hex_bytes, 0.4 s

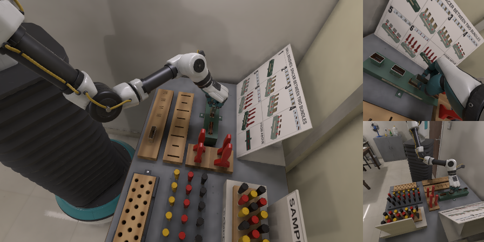R 154 620 530, 0 100 0, 99 0 -17, 5, tips 15 33 124, 16 61 125, 6 45 63, -10 43 56, -22 42 51. Base. Camera 704, 2 81 58, 100 -3 0

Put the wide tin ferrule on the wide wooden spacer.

8027EA83D7C67EE7E4FFF800800800800800800800800800800800800800800800800800800
